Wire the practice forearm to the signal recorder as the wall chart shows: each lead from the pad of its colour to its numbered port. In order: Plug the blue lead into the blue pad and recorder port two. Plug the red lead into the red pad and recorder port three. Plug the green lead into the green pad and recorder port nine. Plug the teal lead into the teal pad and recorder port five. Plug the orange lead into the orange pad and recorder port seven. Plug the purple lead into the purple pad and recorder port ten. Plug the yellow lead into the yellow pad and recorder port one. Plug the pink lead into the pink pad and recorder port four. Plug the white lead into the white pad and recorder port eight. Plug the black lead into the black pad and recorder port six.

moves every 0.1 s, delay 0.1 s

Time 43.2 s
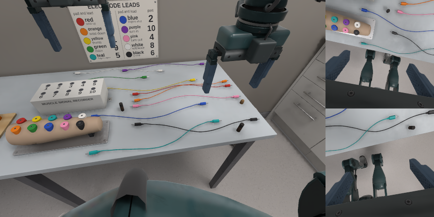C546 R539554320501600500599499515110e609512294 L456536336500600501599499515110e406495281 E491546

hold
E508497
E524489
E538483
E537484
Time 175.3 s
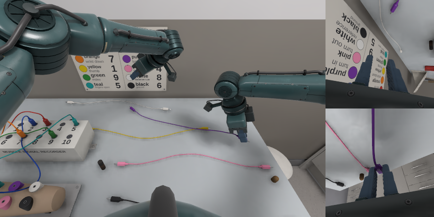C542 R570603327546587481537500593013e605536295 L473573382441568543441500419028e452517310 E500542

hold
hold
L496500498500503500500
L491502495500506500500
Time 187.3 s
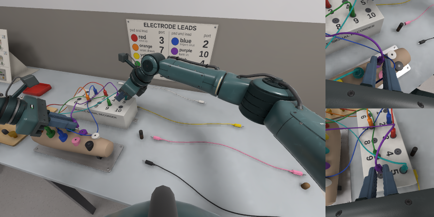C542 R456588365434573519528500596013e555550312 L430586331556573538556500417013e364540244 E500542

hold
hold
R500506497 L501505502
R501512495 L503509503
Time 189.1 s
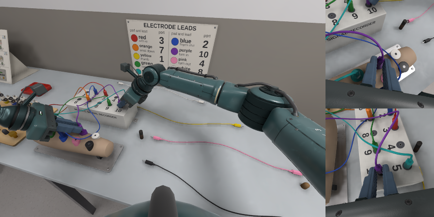C542 R456596364433572520528499596013e556555311 L431593333557573539556501417013e365541246 E500542

R501519499 L499514500
R501516499
R501511499 L499507500
R501507499 L499504500
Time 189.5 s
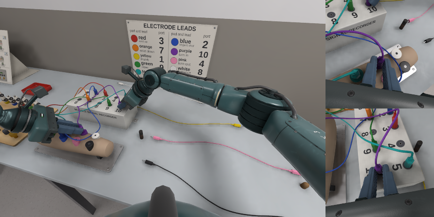C542 R456597364432571520528499596013e556556311 L431594333557572540556501417013e364541247 E500542

R501503499 L499502500
R501500499 L499500500
R501499499
hold
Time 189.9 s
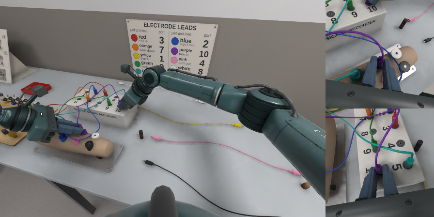C542 R456597363434572519527500596013e556555311 L431594332557573539556500417013e365541246 E500542

hold
hold
R500500500500500500500
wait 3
R500500500500500500510 L500499500500500500510
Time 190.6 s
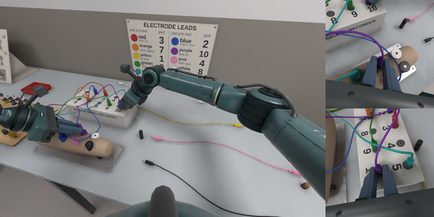C542 R456597363434573519528500596013e556555311 L431594332557573539556500417013e365541246 E500542

R501500500500500499507 L500500500500500500507
hold
hold
R500500500
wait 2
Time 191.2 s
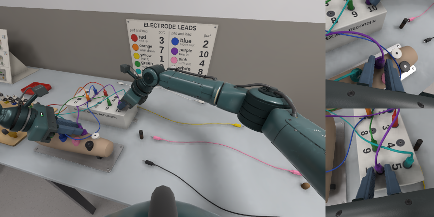C542 R456597363435573519528500596020e556555311 L431594332557573539556500417020e365541246 E500542

R501498500 L499498499
R503493499 L497493498
R506485498 L495486497
R508476499 L494479496
R509468501 L495473496
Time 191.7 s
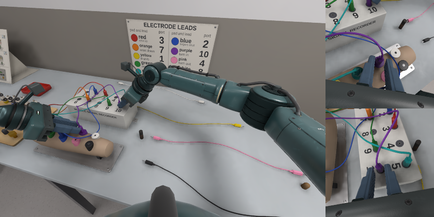C542 R458594363435573519528499596020e558553311 L430591331557573539556500417020e364541244 E500542

R511465507499501500504 L496470497499500500508
R516469516499502500500 L498471499
R521476526500503500500 L499474501500500500500
R526484533500504500500 L500477501
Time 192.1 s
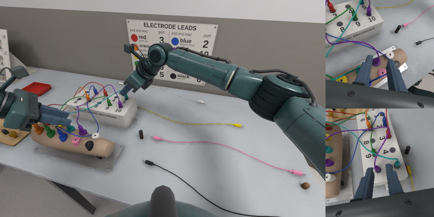C542 R463580366435573520529500596024e561547312 L428578330557573538556500417028e364540242 E500542

R525490532500504499500e499492500 L501481500
R520494524500504499500e497492502 L501487500
R511496514e499495500 L500493501
R505499506500501500500
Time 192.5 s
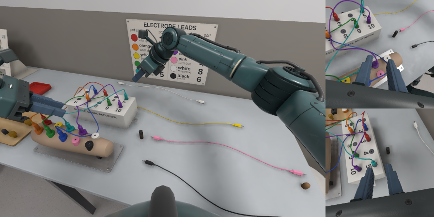C542 R473574379437574523535500594024e561544312 L428570330557573538556500417028e364539242 E500542

L500499500
hold
R500500500
hold
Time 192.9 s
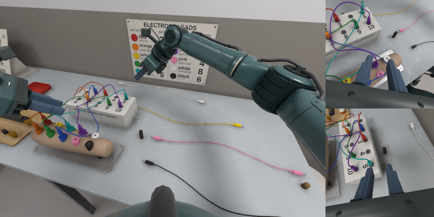C542 R474574381437574524535500594024e560543312 L428569330557573538556500417028e364539242 E500542

hold
L500501500
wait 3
B501501503
B503504515
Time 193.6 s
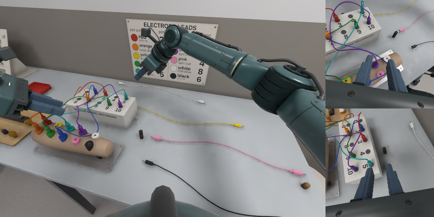C542 R474574381437574524535500594024e560543312 L428569330557573538556500417028e364539243 E500542

B505508532
B508513547
B510516556
B511517559
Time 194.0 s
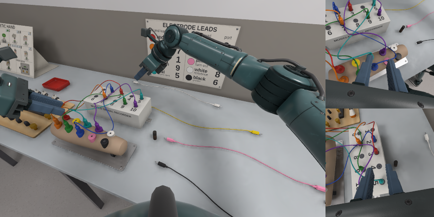C542 R474573380437574524535500594024e563543310 L428569330556573538556500417028e366539245 E500542

B509515555
B507511543
B504506526
hold
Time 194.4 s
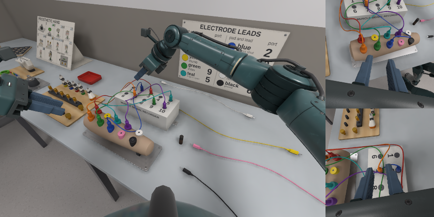C542 R474574380437574524535500594024e562543311 L428569330557573538556500417028e365539244 E500542

hold
hold
hold
hold
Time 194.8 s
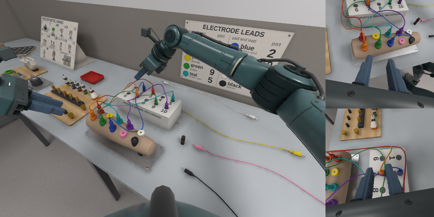C542 R474574381437574524535500594024e560543312 L428569330557573538556500417028e364539242 E500542

R501504500
R501509500
R501516500
R502522500500501500500
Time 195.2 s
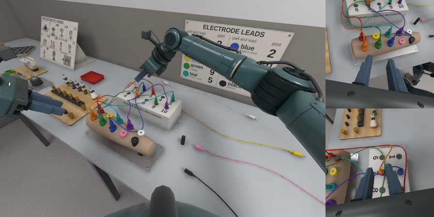C542 R474576380437574524535500594024e561544312 L428569330557573538556500417028e364539242 E500542

R503524501
R503524500
R502518500501500501500
R501511500
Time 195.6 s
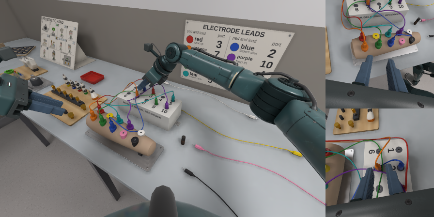C542 R476587381437574524536500593024e562550311 L428569330557573538556500417028e364539242 E500542

R500505500
hold
hold
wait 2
R496505499499501500497
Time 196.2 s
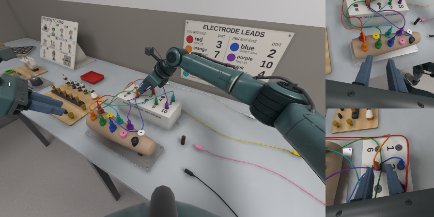C542 R476588381436573525536500593024e562552311 L428569330557573538556500417028e364539242 E500542

R492510498
R490512498
R491512500
R494510501
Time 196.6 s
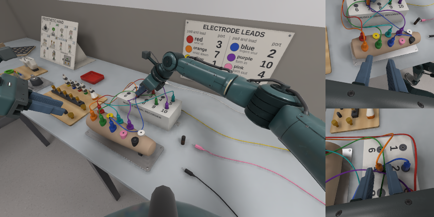C542 R472592380437573525537501593024e560553311 L428569330557573538556500417028e364539242 E500542

R495507501
R498503501
hold
hold
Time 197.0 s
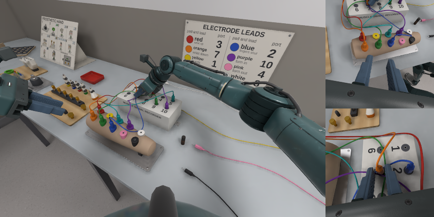C542 R471595380437573525537500593021e557555311 L428569330557573538556500417028e364539242 E500542

R500500500500500500479
hold
hold
hold
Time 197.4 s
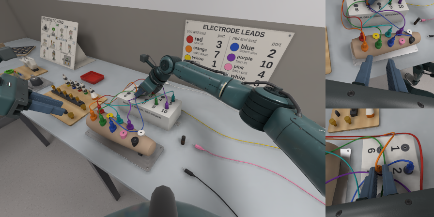C542 R471595381437573525537500593012e557555311 L428569330557573538556500417028e364539242 E500542

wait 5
R499501499
hold
hold
R499497499
R499493499
R499489499
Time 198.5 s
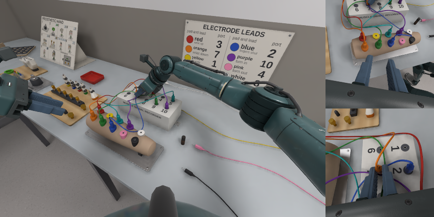C542 R471595380437574525537500593011e557555311 L428569330557573538556500417028e364539242 E500542

R499485499e502490502
R500487499
R501492501
R501495501
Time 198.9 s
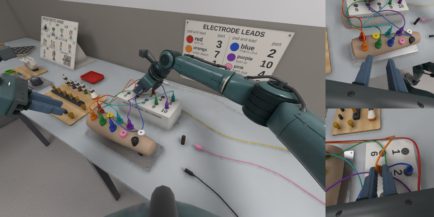C542 R471590380437573525537500593011e558551311 L428569330557573538556500417028e364539242 E500542

R500498500
hold
hold
R505498500
R510498499
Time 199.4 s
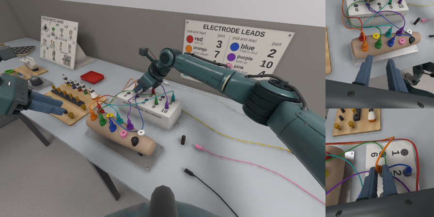C542 R471589380437573525537500593011e559551312 L428569330557573538556500417028e364539242 E500542

R508502500
R502507500
R500509500
R500508500
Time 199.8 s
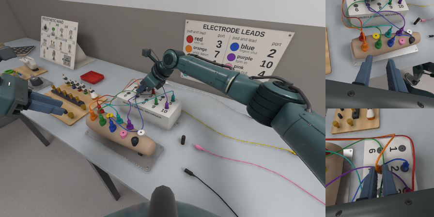C542 R473590380437573525537501593011e561552311 L428569330557573538556500417028e364539242 E500542

R495505501
R490502503
R487501503
R487500504
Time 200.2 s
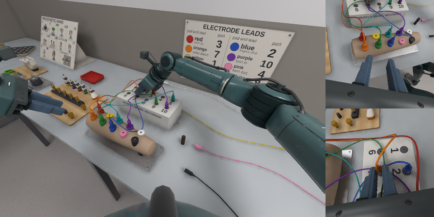C542 R471592381437573525537501593011e558553311 L428569330557573538556500417028e364539242 E500542

R486500504
R487500504
R488501504
R489501503
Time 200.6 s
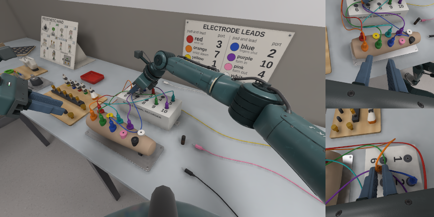C542 R465592383437573525537500593011e550552311 L428569330557573538556500417028e364539243 E500542

R498500501
R507500498
R513499497
R513498496
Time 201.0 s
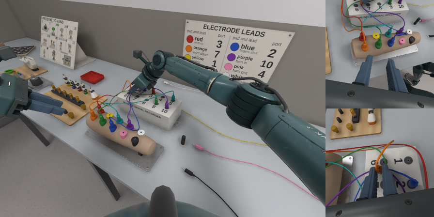C542 R465592382437573525537500593011e548552311 L428569330557573538556500417028e364539242 E500542

R513499496
R512499496
R507499498e510497500
R502500499
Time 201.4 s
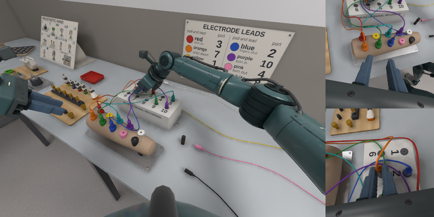C542 R470591381437573525537500593011e556553311 L428569330557573538556500417028e364539242 E500542

R500500500
hold
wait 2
R499500500
hold
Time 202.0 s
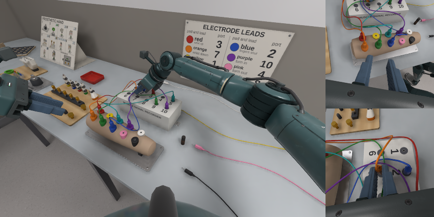C542 R471592381437573525537501593011e557552311 L428569330557573538556500417028e364539242 E500542

hold
hold
R500503500
R500505500
R500506500
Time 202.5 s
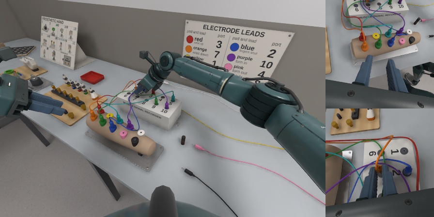C542 R470592381437573525537500593011e557553311 L428569330557573538556500417028e364539242 E500542

R500506500
hold
hold
R500505499
